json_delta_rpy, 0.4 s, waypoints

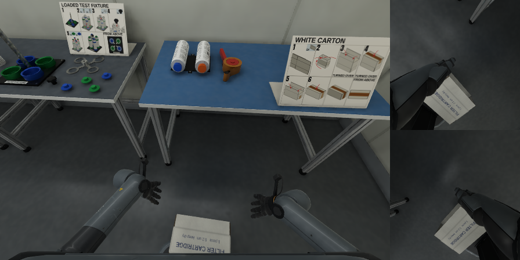R 326 -207 594, 15 88 -44, 1 -45 -89, 28, tips 58 103 74, 33 143 96, 6 153 101, -22 142 100. L 368 115 593, -8 -90 -44, -12 -43 90, 28, tips 58 -103 74, 33 -142 97, 6 -153 102, -22 -144 97. Base. Head 0 52. Camera 126 0 1351, 62 0 -78, 0 -100 0

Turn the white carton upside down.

{"right": {"position": {"x": -87.4, "y": 16.4, "z": -130.7}, "rotation": {"roll": 1.5, "pitch": 13.1, "yaw": -0.1}, "thumb": {"thumb_x": 0.3, "thumb_y": -0.1, "thumb_z": 0.0}, "index": {"index_x": 0.3, "index_y": 0.2, "index_z": 0.0}, "middle": {"middle_x": 0.0, "middle_y": -0.8, "middle_z": 0.3}, "ring": {"ring_x": -0.2, "ring_y": 2.3, "ring_z": -3.5}}, "left": {"position": {"x": -88.1, "y": 2.8, "z": -131.3}, "rotation": {"roll": 2.0, "pitch": 12.9, "yaw": 0.1}, "grip": 0.28, "thumb": {"thumb_x": -0.2, "thumb_y": 0.1, "thumb_z": 0.1}, "index": {"index_x": -0.3, "index_y": 0.7, "index_z": 0.3}, "middle": {"middle_x": 0.0, "middle_y": 0.3, "middle_z": 0.3}, "ring": {"ring_x": 0.5, "ring_y": 0.3, "ring_z": 0.4}}, "base": {"forward": -0.1, "left": 0.0, "turn_left": 0.0}, "head": {"pan": 0.0, "tilt": 0.1}}
